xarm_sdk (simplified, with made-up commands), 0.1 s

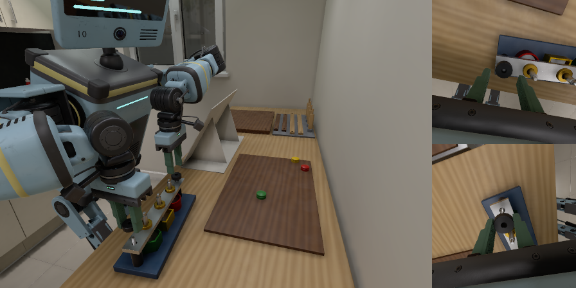R 353 -347 133, 0 1 -100, -100 7 0, 30. L 334 -91 135, 0 0 -100, 0 -100 0, 45. Base. Camera 650 -663 478, -27 88 -39, 96 29 -3
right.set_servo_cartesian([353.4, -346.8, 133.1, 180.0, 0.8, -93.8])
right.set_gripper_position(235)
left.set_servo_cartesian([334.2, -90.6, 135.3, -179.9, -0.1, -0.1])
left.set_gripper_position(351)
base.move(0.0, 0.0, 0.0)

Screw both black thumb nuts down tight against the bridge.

right.set_servo_cartesian([353.5, -346.8, 122.1, 179.8, 0.6, -93.7])
right.set_gripper_position(192)
left.set_servo_cartesian([334.8, -90.2, 135.1, -180.0, -0.1, 0.0])
base.move(0.0, -0.1, 0.0)
